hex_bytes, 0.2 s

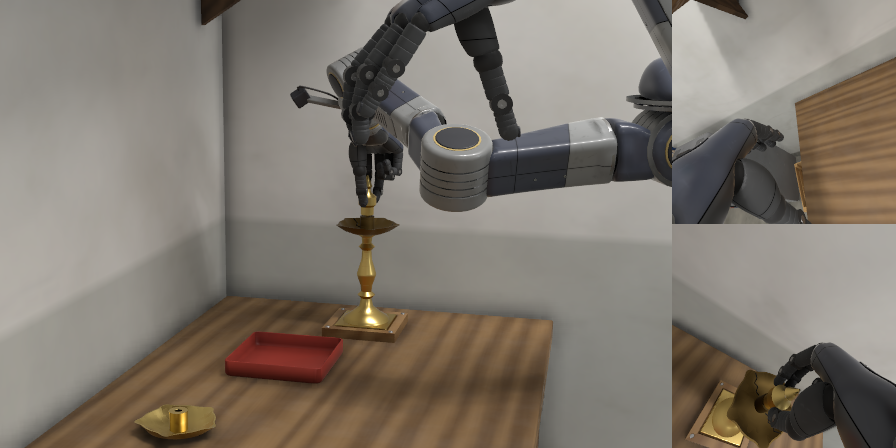R 54 295 1671, 0 100 0, 34 0 94, 25, tips 15 27 125, 24 66 125, 6 68 125, -10 41 66, -21 39 60. L 76 83 785, 0 100 0, 100 0 7, 96, tips 15 12 123, 21 -106 124, 4 -106 125, -13 -107 122, -28 -104 102. Base. Camera 528, 0 20 98, 100 -1 0

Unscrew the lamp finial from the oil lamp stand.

8008008007F77FD558EB780E8927CF7F87BA7EF7F37BB7F08007FF7D77FD8007D9800800800800800800000800800800800800800800800800800800800800800800800800800
